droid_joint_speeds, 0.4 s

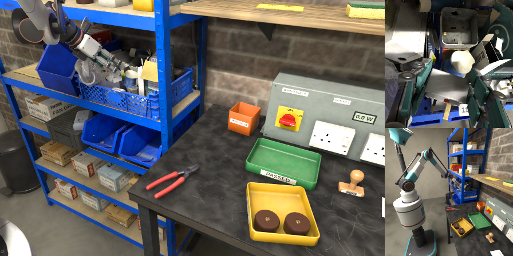R joints -34 46 137 -37 64 59, 750 328 149, 67 -19 -72, -27 -96 0, 59. Torso joints 197. Camera 28 -362 493, 75 38 -54, 46 -89 2

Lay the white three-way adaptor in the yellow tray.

[0.00, -0.03, 0.01, 0.00, 0.00, -0.01, 0.63, 0.000]
